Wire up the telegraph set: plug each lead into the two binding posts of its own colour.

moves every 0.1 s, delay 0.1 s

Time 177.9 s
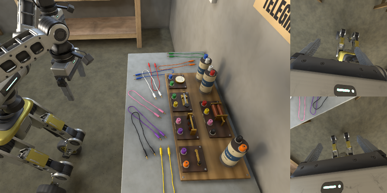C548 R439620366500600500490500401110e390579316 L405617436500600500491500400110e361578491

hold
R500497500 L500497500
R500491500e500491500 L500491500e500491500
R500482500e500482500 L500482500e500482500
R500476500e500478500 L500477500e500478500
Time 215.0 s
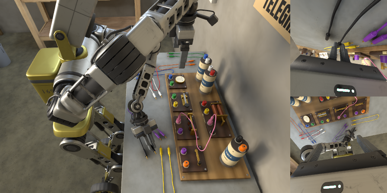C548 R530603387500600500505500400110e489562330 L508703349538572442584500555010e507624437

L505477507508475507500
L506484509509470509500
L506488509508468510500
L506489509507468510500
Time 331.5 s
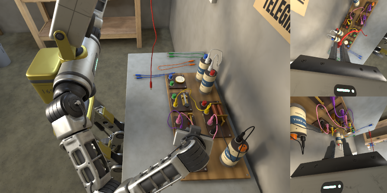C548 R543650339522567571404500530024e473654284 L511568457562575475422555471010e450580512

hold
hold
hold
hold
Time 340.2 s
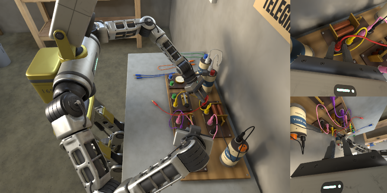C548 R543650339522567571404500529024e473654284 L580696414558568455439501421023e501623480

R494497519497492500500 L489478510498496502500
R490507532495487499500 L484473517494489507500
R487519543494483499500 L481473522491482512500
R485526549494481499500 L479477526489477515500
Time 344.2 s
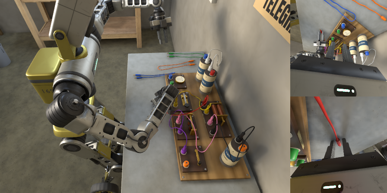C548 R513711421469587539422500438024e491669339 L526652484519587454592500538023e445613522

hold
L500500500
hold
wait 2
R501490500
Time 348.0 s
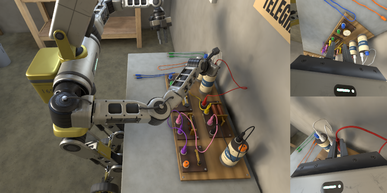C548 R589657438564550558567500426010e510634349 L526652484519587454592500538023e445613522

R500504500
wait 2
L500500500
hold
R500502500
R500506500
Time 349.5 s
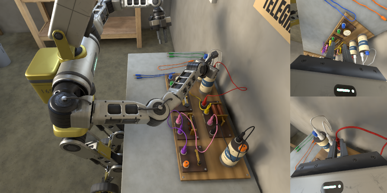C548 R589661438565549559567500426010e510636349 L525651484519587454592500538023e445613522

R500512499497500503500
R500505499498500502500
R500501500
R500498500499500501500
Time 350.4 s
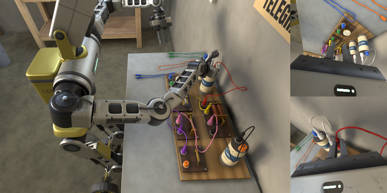C548 R589661438564551558567500426010e510635349 L526652484519587454592500538023e445613522

hold
hold
R498499498 L499498500500502500500
R494492494 L497494500500506500500
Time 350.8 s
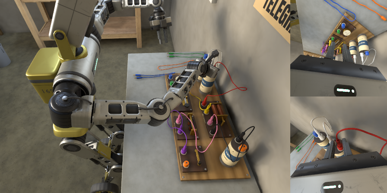C548 R589660438564550559568500426024e510635348 L526652484519587454593500538023e445613522

R490486487502503504500 L495495499499513500500
R486482478505508509500 L491504499499521501500
R483483472509512515500e500504472 L488513499499528501500e514496498
R482488467513516520500e498508473 L485519498499533501500
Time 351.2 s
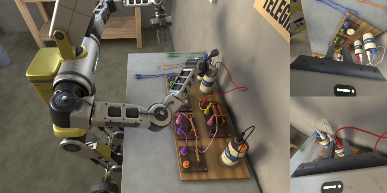C548 R584653431564553556561510421024e511635338 L523652484507586450599501514023e449612522

R482494465514518522500e496509473 L484523498498534501500
R483497464514519523500e495509474 L483526498498535502500
R484500463515519523500 L482527499499535501500
R484501462515519523500 L482527499499535501500
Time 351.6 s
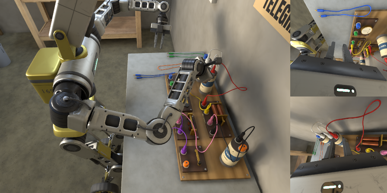C548 R576650416560561551530543415024e509639326 L516662483479585451593502463023e457613520

R483501461515519523500 L482527499499534501500
R483501461514519523500 L482527499499534501500
R483501460514518524500 L482527499498535501500e516504493
R483501460515518524500 L483526499498535501500e515503493
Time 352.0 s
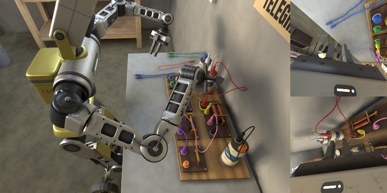C548 R569650398552569550488564424024e504642314 L508674483456583467562502422023e464615517

R483501459515519523500 L483526499499534501500e514505494
R482501459514519523500 L484527499499533501500e512506494
R482500460514519523500 L485528499498530501500
R482501460515519523500 L485529499499525500500
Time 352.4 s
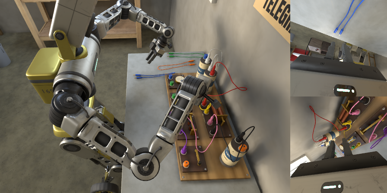C548 R561650380541574552446566448024e497645302 L500686482443582492515501401023e470618514

R483501460515518523500e479508476 L487528500499517500500
R483500460514518523500 L490524500
R483500461514518522500 L494518500500501500500
R483500462514518522500
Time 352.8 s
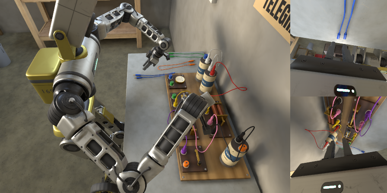C548 R554650363531575559415550482024e487648291 L495697482442582503495500400023e471621513

R484500464514518522500 L500501500
R486500466513518522500
R488500470512516520500
R490500476511513516500
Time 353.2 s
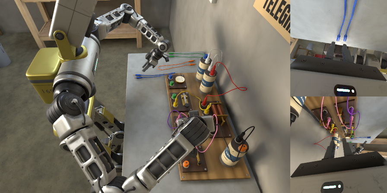C548 R547650347524571566403520515024e477648282 L495698482442582503495500400023e471621513

R491500481508510512500
R493500484505507509500
R496500489503504505500
hold
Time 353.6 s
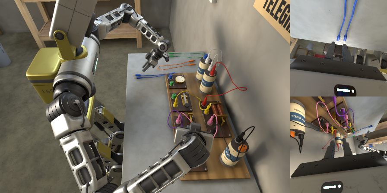C548 R543650339522567571404501529024e471647278 L495698482443582503495500400023e471621513

hold
R500500500
hold
L496504500500500500497
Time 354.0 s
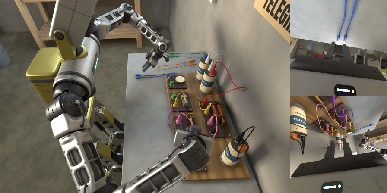C548 R543650339522567571405500530024e471647278 L495698482443582503495500400023e471621513

L490512501500499500500
L485518503500498500500
L483519503500498500500
L485518502500498500500
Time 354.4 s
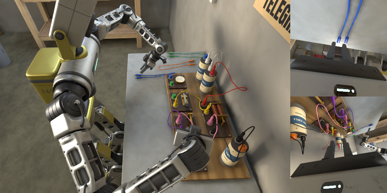C548 R543650339522567571404500530024e471647278 L489705483442582501497500400020e468623515

L489517501
L493514500
L497510500
L499506500
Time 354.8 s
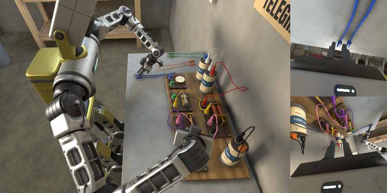C548 R543650339522567571404500530024e471647278 L486711483442582501498500400020e467626515

hold
L501501500
L501501500500500500479
hold
hold
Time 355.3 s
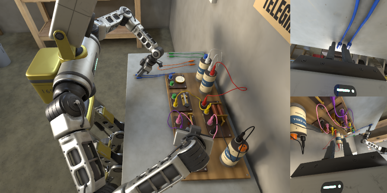C548 R543650338522567571404500530024e471647278 L486711483442582501498500400010e467626515

hold
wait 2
L501490499500500499500
L504478498500500497500e493488505
L512470497502498488500e484484509
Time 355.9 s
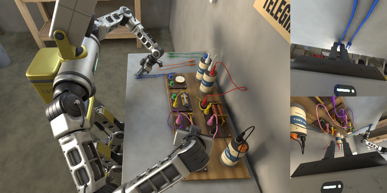C548 R543650339522567571404500530024e471647278 L486708483443582501498500400010e466624516

L521469494504495478500e476483512
L530475492505493471500e477486510
L536481490506493469500
L540483489506493468500
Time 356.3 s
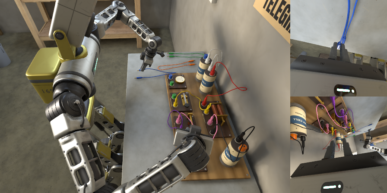C548 R543650339522567571404500530024e471647278 L497697480475597504507506400010e457618520

L541484488506493467500
L542484488506493466500
L543484489506494466500
L542484489506494468500
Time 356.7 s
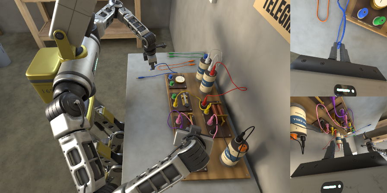C548 R543650339522567571404500530024e471647278 L515689475523596514521509403010e457618520

L539485489505493469500
L536487490505494470500e520505492
L532490492505495472500
L525496494504495477500
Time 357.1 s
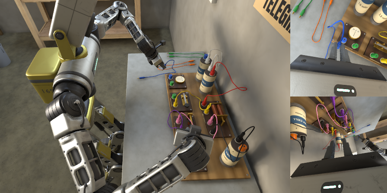C548 R543650339522567571404500530024e471647278 L531683471561575525533504406010e465620516

L518504495503496482500
L512512497502498490500
L507517498501500496500
L503512499500500499500
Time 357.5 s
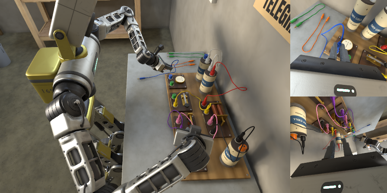C548 R543650339522567571404500530024e471647278 L538686469574559531538500408010e471626512

hold
hold
hold
hold
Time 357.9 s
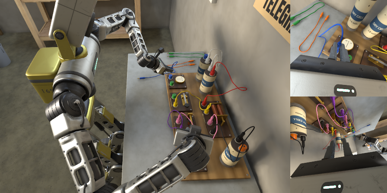C548 R543650339522567571404500530024e471647278 L539688468575559531538500408010e471627512

hold
hold
hold
hold
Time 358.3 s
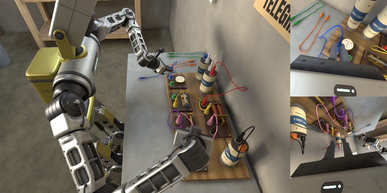C548 R543650339522567571404500530024e471647278 L539688468575559531538500408010e471627512

hold
hold
hold
hold
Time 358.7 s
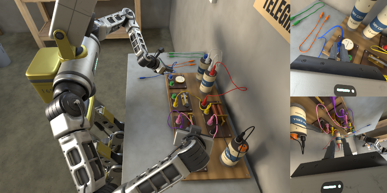C548 R543650339522567571404500530024e471647278 L539688469575559531538500408010e471627512

hold
hold
hold
hold
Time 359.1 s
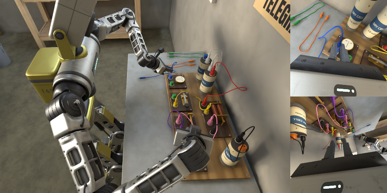C548 R543650339522567571404500530024e471647278 L539688469575559531538500408010e471627512

L500503500
L500505500
L500505500
L500505500
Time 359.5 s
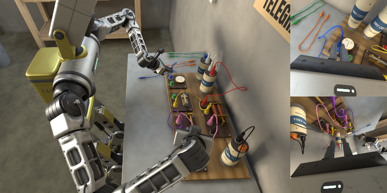C548 R543650339522567571404500530024e471647278 L539690469574559531538500408010e472628512

L500505500
L500505500
L500504500
L500503500
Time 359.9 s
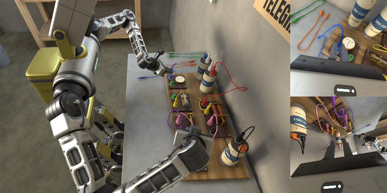C548 R543650339522567571404500530024e471647278 L539692469575559531538500408010e472629511

hold
hold
hold
L500505500
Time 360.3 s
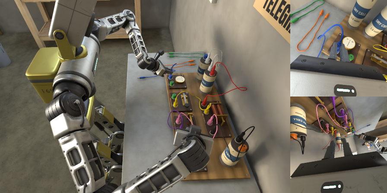C548 R543650339522567571404500530024e471647278 L539692469575559531538500408010e472629511

L500509500e503502498
L499511500499500501500e503501498
L498511501499500502500
L498514501499500503500
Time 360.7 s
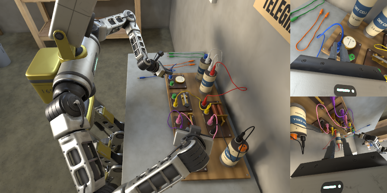C548 R543650338522567571404500530024e471647278 L539694469575558531538499408010e473629511

L498516501499500504500
L497514501
R501501501
hold
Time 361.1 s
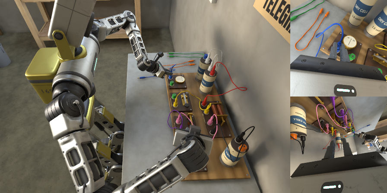C548 R543650338522567571404500530024e471647278 L539695469575558531538499408010e473630511

hold
hold
hold
hold
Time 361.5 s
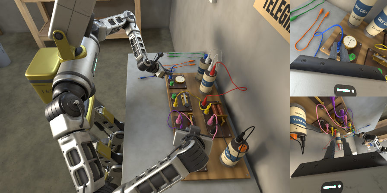C548 R543650338522567571404500530024e470647278 L539695469576558531538499408010e473630511

L499509501499500504500
L499504500499500503500
L500501500
L500498500500500501500
hold
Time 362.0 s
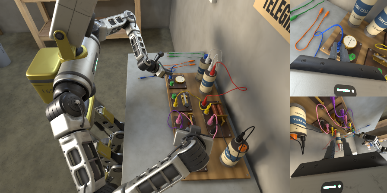C548 R543650339522567571404500530024e471647278 L539695469574559531538500408010e473630511

hold
hold
L500500500
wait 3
L500500500500500500513
hold
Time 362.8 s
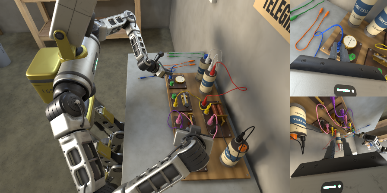C548 R543650339522567571404500530024e471647278 L539695469574559531538500408019e473630511

hold
hold
L497497499
L492488498
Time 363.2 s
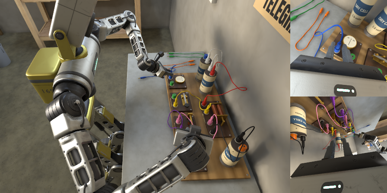C548 R543650339522567571404500530024e471647278 L538695468574559531538500408023e472630511

L488481497499501503500
L484480497498502509500
L482483499497502516500
L483490501495503520500
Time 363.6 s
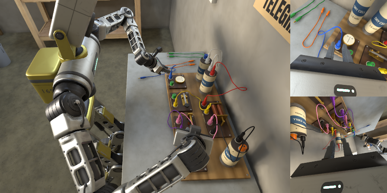C548 R543650339522567571404500530024e471647278 L532686467567569528536502407023e468624515

L484497502494504522500
L484501504495503523500
L484503505495503525500
L484504506494504526500e498489502
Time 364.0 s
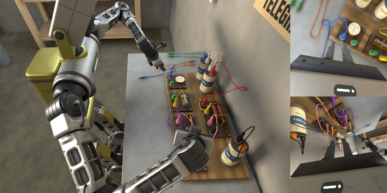C548 R543650339522567571404500530024e471647278 L525686469540590518530506405023e464619517

L482504506493504527500e501490501
L479504507493504529500
L478504507493505531500
L478504506492505532500
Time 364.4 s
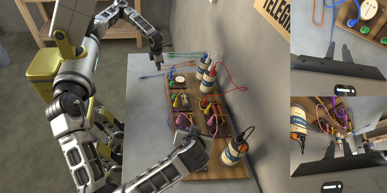C548 R543650339522567571404500530024e471647278 L516688472499600506521506402023e465616516

L479504506492505531500
L480504506492505530500
L481507505493504528500
L482513504495503523500
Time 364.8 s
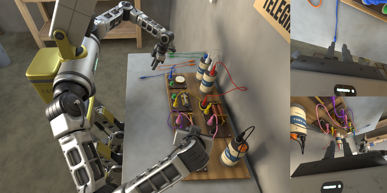C548 R543650339522567571404500530024e471647278 L508690475456590496512501401023e473619512

L485518503497503516500
L488520501498502508500e508507494
L492518500
L497509500
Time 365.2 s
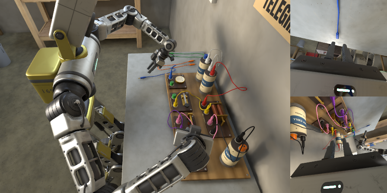C548 R543650339522567571404500530024e470647278 L502698475443582494509499400023e476623510

hold
hold
L495508502501495500500
L488516503501491500500
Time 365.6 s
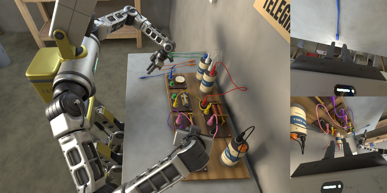C548 R543650338522567571404500530024e470647278 L501699476443582493512500401023e475623510

L485519503500490500500
L487518502499491500500
L489518500500495500500
L491516499
